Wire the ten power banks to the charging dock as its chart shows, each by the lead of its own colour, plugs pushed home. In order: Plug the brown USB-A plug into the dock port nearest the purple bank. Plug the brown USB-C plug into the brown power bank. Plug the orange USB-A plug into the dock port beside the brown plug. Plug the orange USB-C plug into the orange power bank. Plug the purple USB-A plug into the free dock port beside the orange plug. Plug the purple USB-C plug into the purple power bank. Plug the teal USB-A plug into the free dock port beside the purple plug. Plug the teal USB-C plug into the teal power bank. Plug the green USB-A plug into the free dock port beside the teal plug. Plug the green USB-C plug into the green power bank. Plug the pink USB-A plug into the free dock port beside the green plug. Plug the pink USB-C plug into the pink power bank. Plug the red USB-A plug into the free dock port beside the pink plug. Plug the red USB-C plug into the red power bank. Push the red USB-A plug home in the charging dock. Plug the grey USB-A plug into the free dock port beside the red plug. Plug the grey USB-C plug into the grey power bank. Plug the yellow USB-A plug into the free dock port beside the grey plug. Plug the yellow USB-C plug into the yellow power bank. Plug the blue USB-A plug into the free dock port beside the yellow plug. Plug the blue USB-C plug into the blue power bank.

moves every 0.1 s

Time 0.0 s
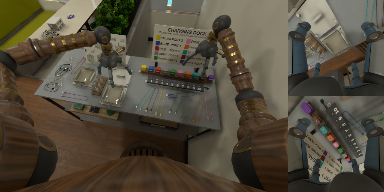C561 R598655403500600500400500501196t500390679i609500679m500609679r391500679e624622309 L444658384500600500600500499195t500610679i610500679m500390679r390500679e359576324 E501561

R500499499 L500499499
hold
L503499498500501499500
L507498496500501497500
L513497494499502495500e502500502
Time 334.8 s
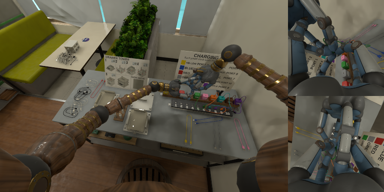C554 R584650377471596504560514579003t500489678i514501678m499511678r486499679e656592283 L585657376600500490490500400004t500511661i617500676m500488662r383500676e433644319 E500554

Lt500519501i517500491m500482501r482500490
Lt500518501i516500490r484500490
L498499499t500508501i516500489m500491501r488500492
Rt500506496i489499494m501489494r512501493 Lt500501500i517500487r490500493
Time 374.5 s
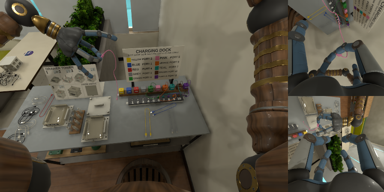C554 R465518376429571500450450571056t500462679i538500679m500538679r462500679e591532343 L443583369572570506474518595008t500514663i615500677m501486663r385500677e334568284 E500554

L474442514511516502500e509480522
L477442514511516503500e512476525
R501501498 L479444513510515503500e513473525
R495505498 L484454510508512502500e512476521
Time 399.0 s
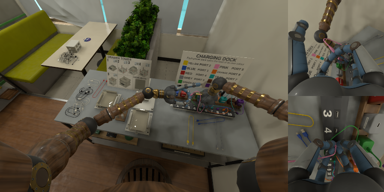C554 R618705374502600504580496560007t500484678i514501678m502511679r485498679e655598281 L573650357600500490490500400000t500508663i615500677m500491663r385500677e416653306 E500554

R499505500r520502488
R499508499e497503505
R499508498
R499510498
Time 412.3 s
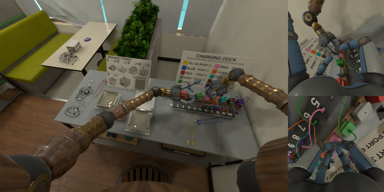C554 R637694393492598518526484595001t500490678i511503679m498511679r485497679e656596280 L589669374600500490490500400040t500530663i646500658m500470663r354500658e440649313 E500554

R501500497497500498500t500509495i484497491m502485492r516503491
R500501500494500497500i483497490m502485491r517503491
R498501502491500495500
R497502503490499494500 L499499499
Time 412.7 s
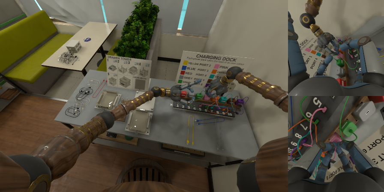C554 R637694394496599511525490596001t500490678i511503679m497511679r486497680e654594287 L589669374600500490490500400040t500530663i646500658m500470663r354500658e440649313 E500554

R496503503491499494500
R496504502493500495500
R497505500496500496500
R498506499498500498500
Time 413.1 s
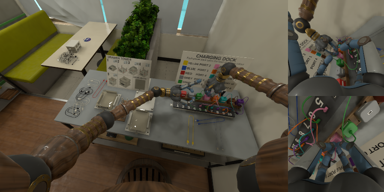C554 R636694395503600501524498597000t500490678i510503679m497511678r486497680e651591295 L589669373600500490490500400040t500530663i646500658m500470663r354500658e441649313 E500554

hold
hold
hold
R498503498
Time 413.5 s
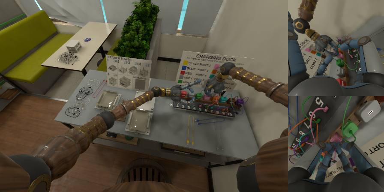C554 R636695395503600501524498597000t500491678i510503679m497510678r485497680e650591296 L589669374600500490490500400040t500530663i646500658m500470663r354500658e441649314 E500554

R498500498
R498494499
R498488499
R498485498
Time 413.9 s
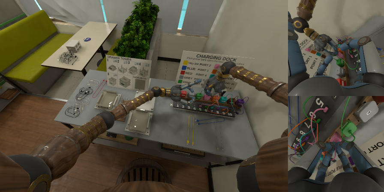C554 R636693394503600501524499597001t500490678i510503679m497511678r486497680e650590295 L589669373600500490490500400040t500530663i646500658m500470663r354500658e440649313 E500554

R498486498t500506496i488497493m503490494r512503493e500493503
R499491499e499494504
hold
R499499499t500506497
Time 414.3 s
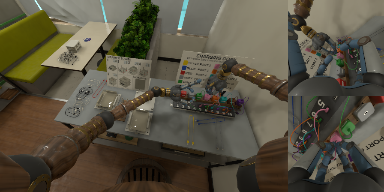C554 R636689394503600501524498597001t500490678i511502679m497511679r485497679e651587295 L589668373600500490490500400040t500530663i646500658m500470663r354500658e440649313 E500554

hold
hold
hold
R500502497506502500500
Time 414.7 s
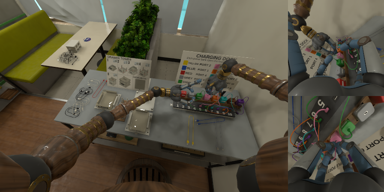C554 R635689394503600501524499597001t500490678i511502679m497511679r485497679e651587295 L589668373600500490490500400040t500530663i646500658m500470663r354500658e440649313 E500554

R501507496511504500500
R501510494513503502500
R500511495513502504500t500507496i487498492m503488493r514503492
R500509496508501504500t500508495i485498491m503486492r516503491
